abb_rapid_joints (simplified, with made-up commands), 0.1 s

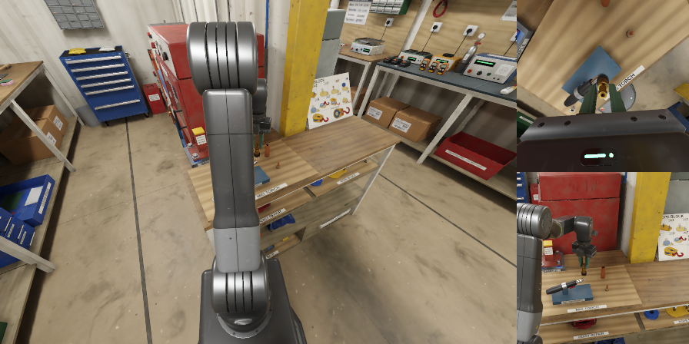R joints 6 33 76 0 71 -166, 567 -122 1057, 0 0 -100, -35 -94 0, 21. Torso joints 477. Camera -87 -15 1524, 72 -12 -69, -17 -99 0
MoveAbsJ [6.4,33.0,75.9,0.0,71.2,-165.7], v10, fine, tool0;
g_MoveTo 21.4;
Set_torso [477.1];

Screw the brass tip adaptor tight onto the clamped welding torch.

MoveAbsJ [6.4,33.1,75.8,0.1,71.2,-159.3], v10, fine, tool0;
g_MoveTo 0.4;
